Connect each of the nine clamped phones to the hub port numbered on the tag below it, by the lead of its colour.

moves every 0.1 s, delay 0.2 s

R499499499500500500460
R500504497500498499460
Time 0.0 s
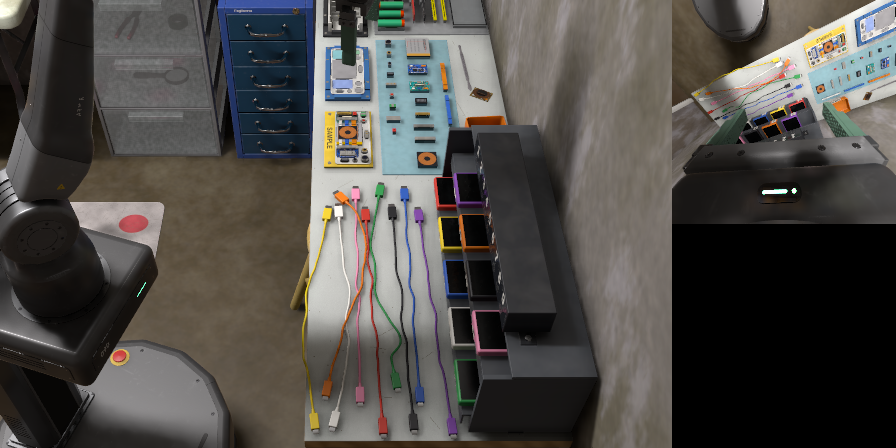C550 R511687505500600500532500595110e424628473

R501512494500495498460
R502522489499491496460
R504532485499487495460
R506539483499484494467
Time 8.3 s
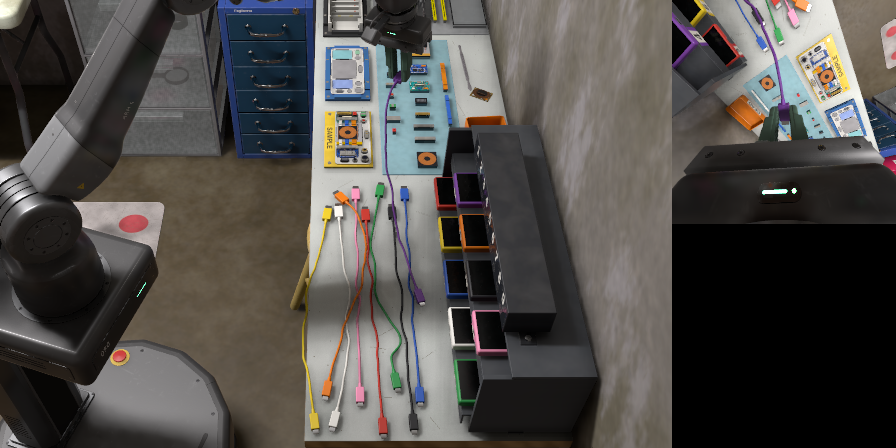C550 R531725542510599503415507553015e445650498

R501449484501512501500
R502452475500513501500
R503457466500513501500
R505464460500513501500
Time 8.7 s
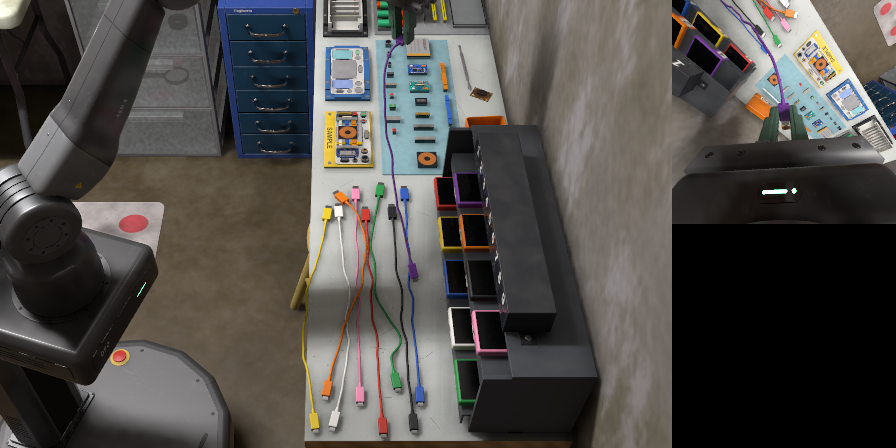C550 R532703534509600502427505568015e443646493

R507472453501513500500
R508481450501513500500
R508490447500513501500
R509498447500513501500
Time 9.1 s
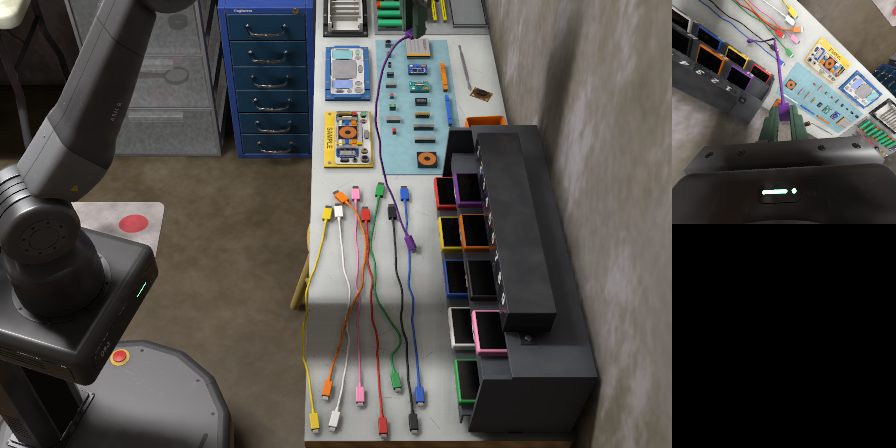C550 R535693517509600502440504580015e443641483

R510507447500513500500
R510515449500512500500
R510522452501512500500
R510528456501513500500
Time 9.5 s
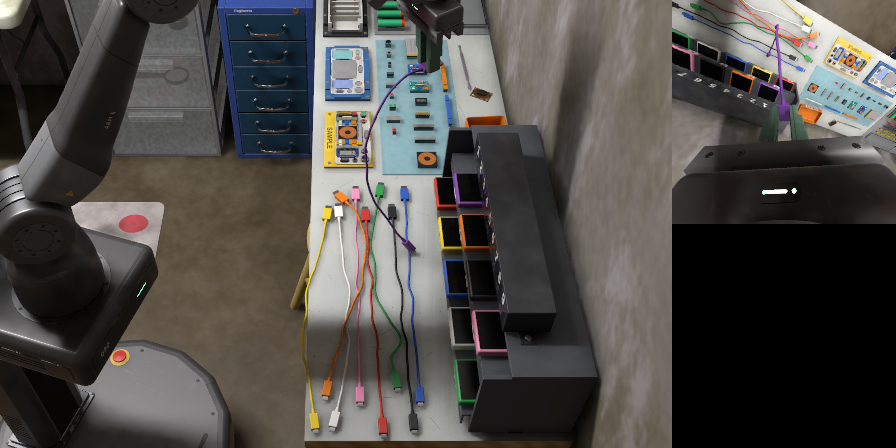C550 R540698491507600501458502591015e444638474

R510534460500513500500
R510538464500513500500
R511541468501513500500
R510544472501513500500
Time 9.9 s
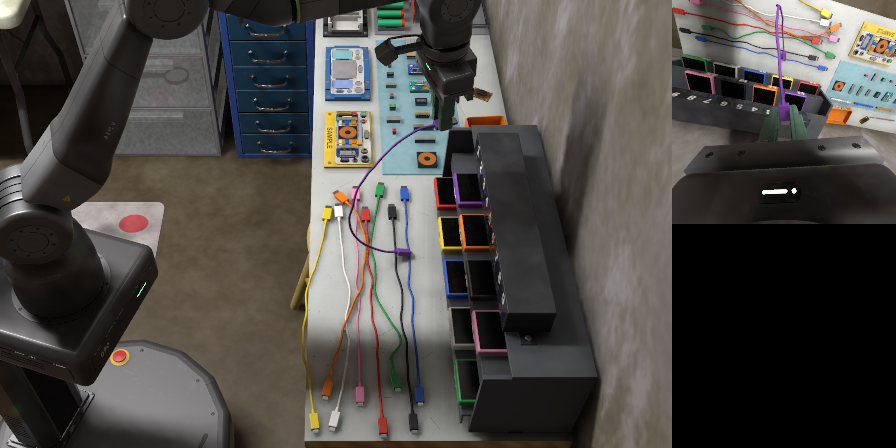C550 R544711476507600500475501597015e448640467

R511545477500512500500
R511542482500511499500
R510535488501509499500
R508525493501507499500
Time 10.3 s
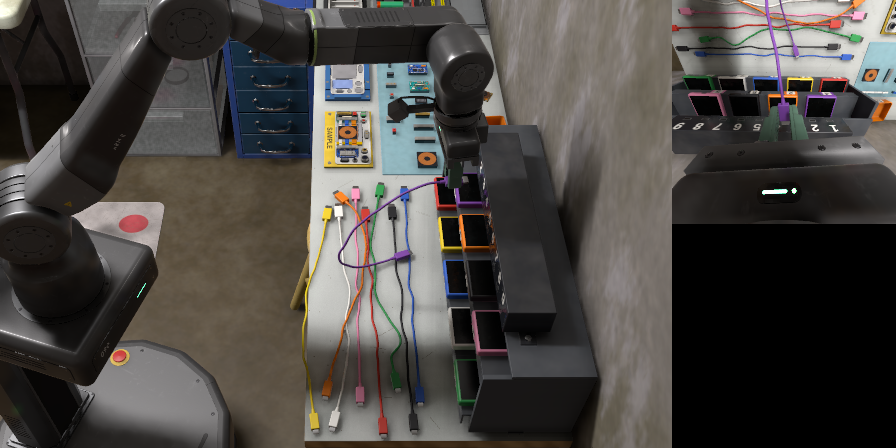C550 R550733465507600500495500600015e456646464

R507517496
R507510497500501500500
R504504498
R501500499
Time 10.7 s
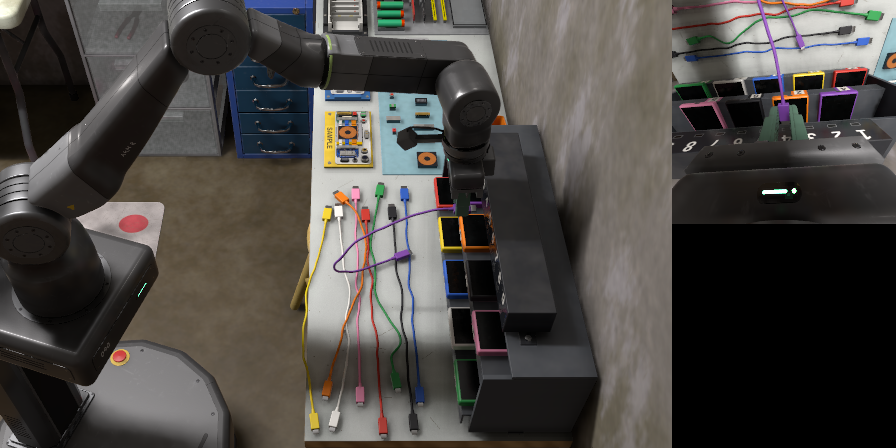C550 R554740464507600500500500600015e461650464

R499499500
hold
hold
hold
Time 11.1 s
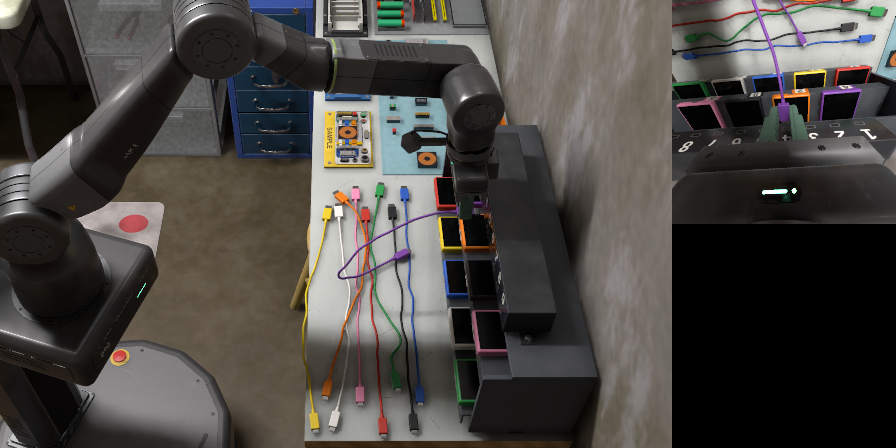C550 R554740464507600500500500600015e462651464

hold
hold
R500499500496500500500
R502499500493500500500
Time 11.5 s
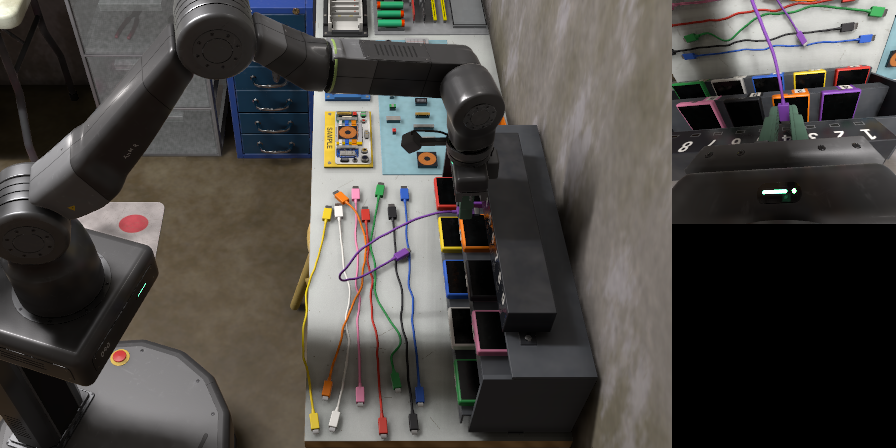C550 R554740464507600500500500600015e462651464

R503499501493500499500
R502499500494500499500
R501499499
R502499499
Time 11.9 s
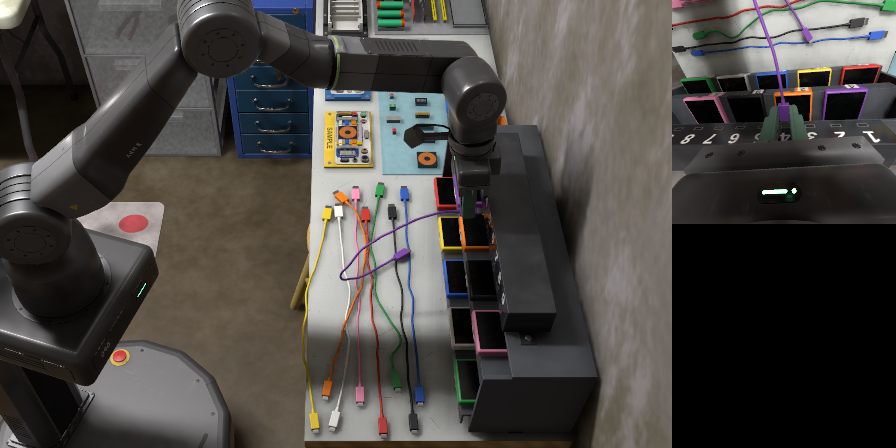C550 R555740464508599490500510600015e463653467

R503499499
R504500499
R506500499
R509500500
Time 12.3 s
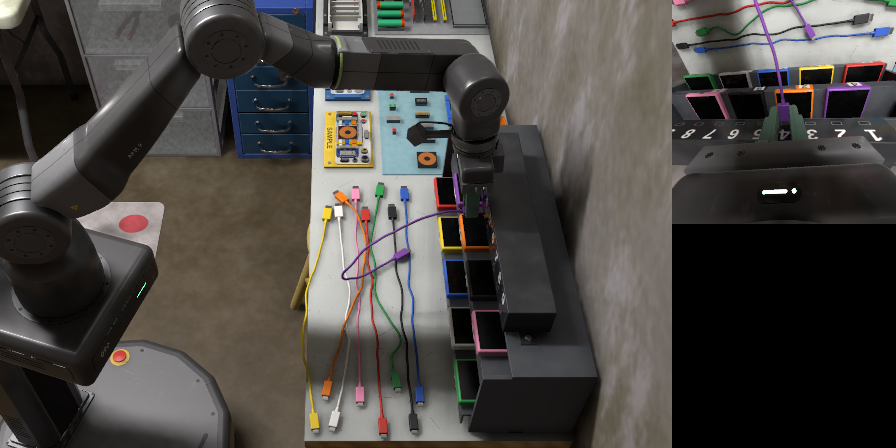C550 R557740464507599490500510599015e464654467

R510500500
R510500499
R511501499
hold
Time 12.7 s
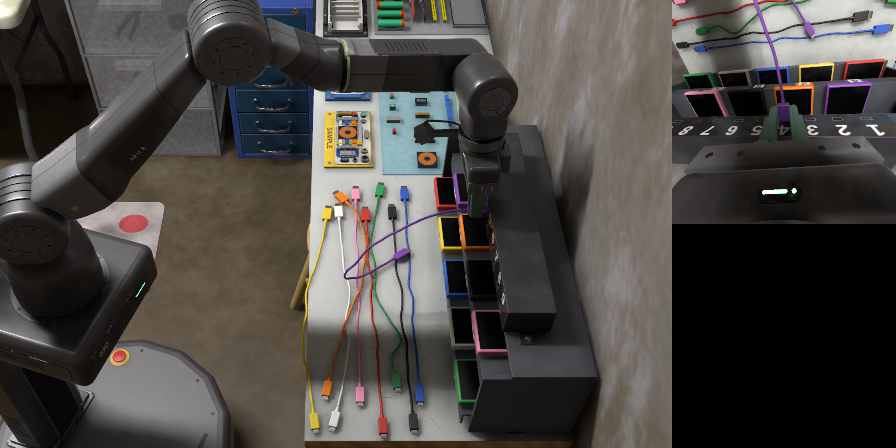C550 R558740464505599490500510599015e467657467

hold
hold
hold
R506501499
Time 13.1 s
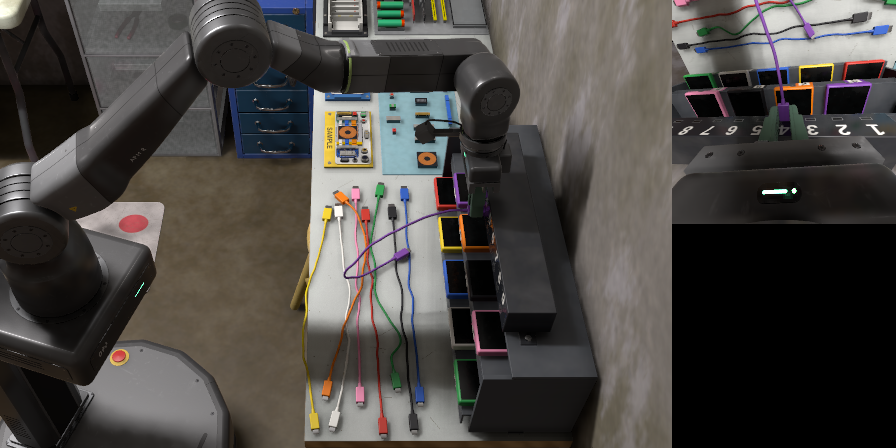C550 R558740464505599490500510599015e467658467

R503501499
R500501499
R498500499
R498500499
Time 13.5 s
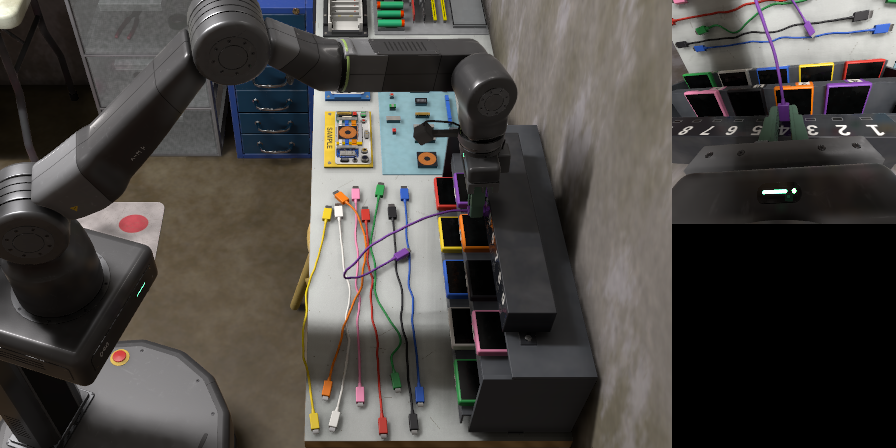C550 R558740464507599490500510599015e466656467

R498500499
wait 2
R498500499500500500510
R498500499500500501507
hold
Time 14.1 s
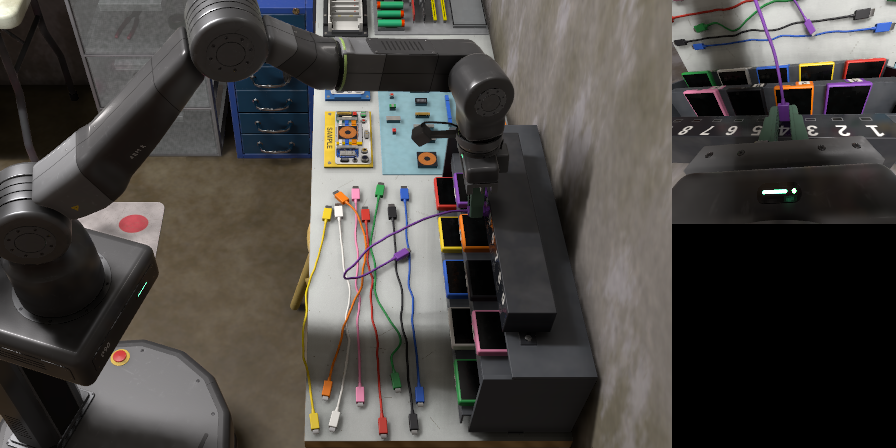C550 R558740464508599490500510599015e465655467

hold
hold
hold
hold
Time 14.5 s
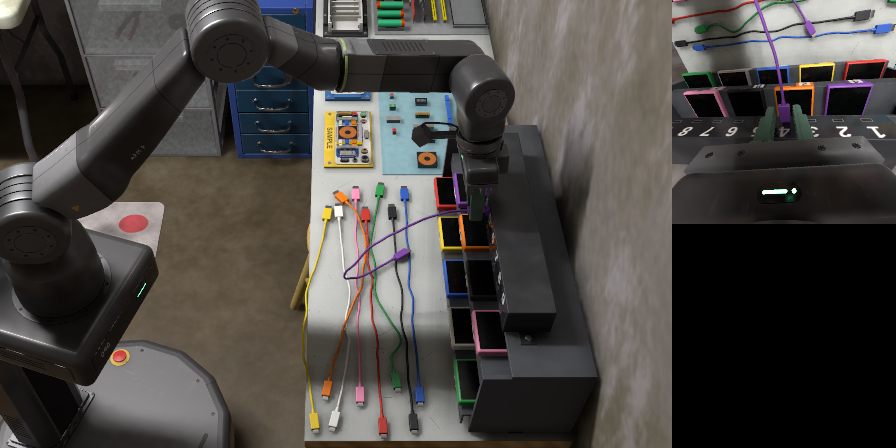C550 R558740464507599490500510599022e465655467

hold
R497490500500500499500
R493480502500498499500
R484472507501495497500
R474472512501491496500
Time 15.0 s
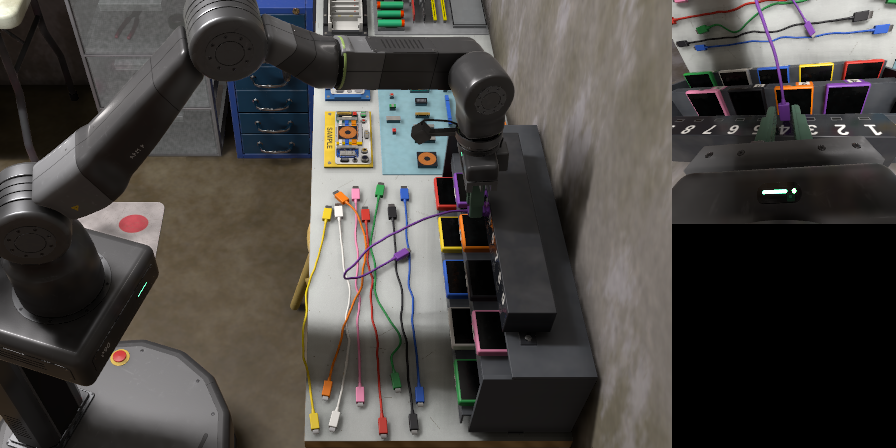C550 R556735465508599490497510599022e463653467

R464483517501489495500
R459501521501489495500
R461520520502489495500
R467532516502488495500
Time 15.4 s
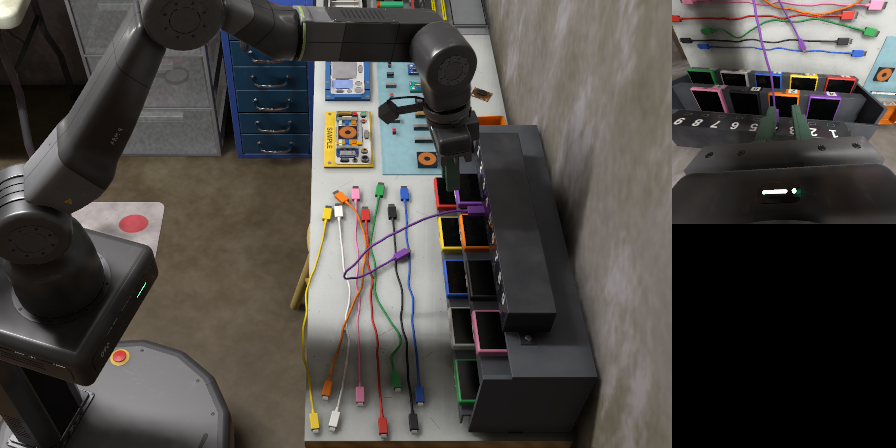C550 R541731473518598494482510598022e448639468

R475541511502488495500
R482546507503489495500
R489550503503489496500
R494549500503489496500
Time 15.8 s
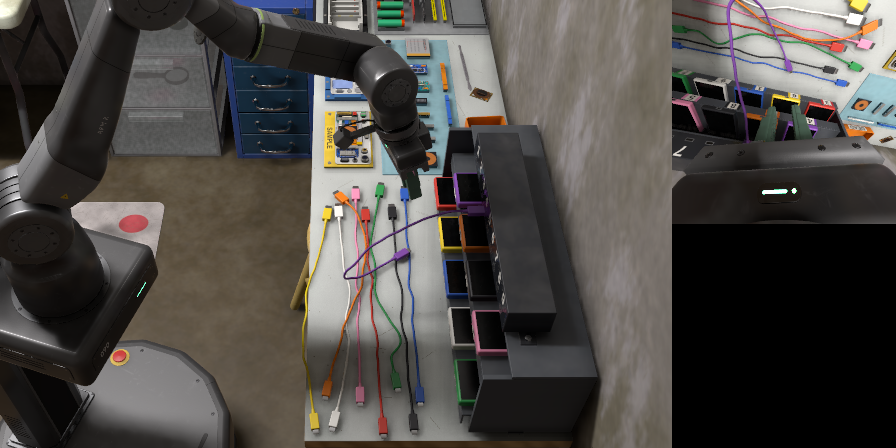C550 R532750478525597501466508594022e443637469

R497545499503490496500
R499539498502491496500
R499532497502492497500
R499525498502494498500
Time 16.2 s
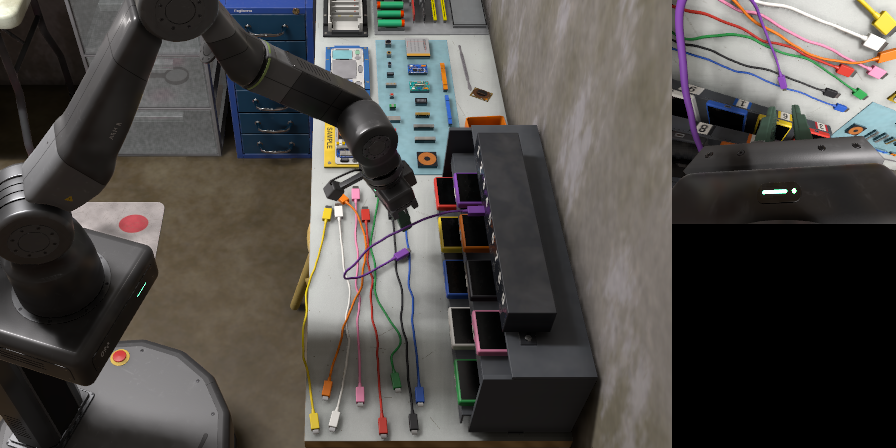C550 R531770478530595508453507588022e452643471

R499517498501497498500
R499510499501498499500
R499505499
hold
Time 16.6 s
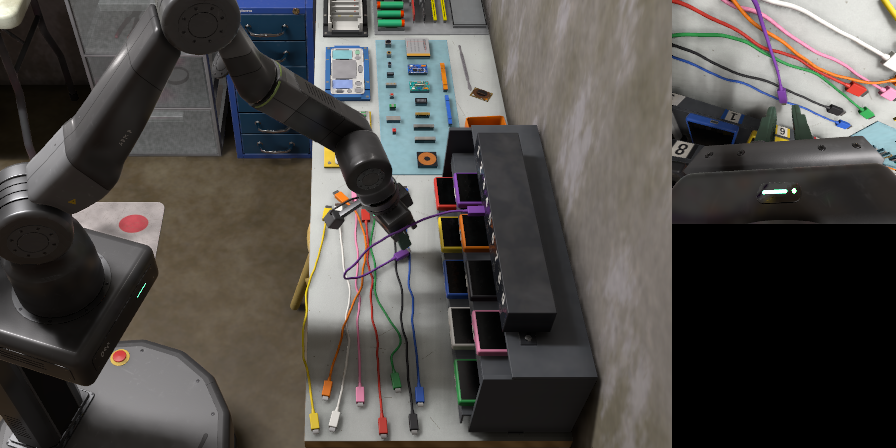C550 R531777477531594512449507586022e456647471

hold
hold
R499502498500499502500
R498506496500498505500
R498511496500497508500
